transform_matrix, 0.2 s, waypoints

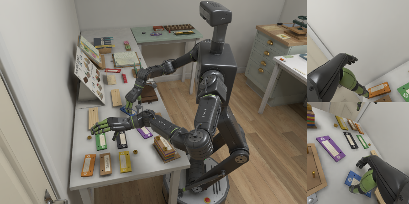R 455 28 55, 0 0 -100, 56 83 0, 66, tips 15 6 125, 23 87 126, 6 87 126, -10 40 66, -22 39 60. L 524 388 180, 64 22 -74, -70 -24 -67, 96, tips 15 12 123, 21 -106 124, 4 -106 125, -13 -107 122, -28 -104 102. Base. Camera 206 1108 927, 10 -80 -60, -99 -13 1
right matrix: -0.826 0.564 0.004 0.455 0.564 0.826 -0.005 0.028 -0.006 -0.002 -1.000 0.055; gripper: 0.066; thumb: 0.015 0.006 0.125; index: 0.023 0.087 0.126; middle: 0.006 0.087 0.126; ring: -0.010 0.040 0.066; little: -0.022 0.039 0.060
left matrix: 0.327 -0.699 0.636 0.524 -0.945 -0.245 0.217 0.388 0.004 -0.672 -0.740 0.180; gripper: 0.096; thumb: 0.015 0.012 0.123; index: 0.021 -0.106 0.124; middle: 0.004 -0.106 0.125; ring: -0.013 -0.107 0.122; little: -0.028 -0.104 0.102
base: 0.000 0.000 0.000

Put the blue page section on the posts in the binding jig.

right matrix: -0.826 0.564 0.004 0.476 0.564 0.826 -0.005 0.014 -0.006 -0.002 -1.000 0.056; little: -0.021 0.039 0.060
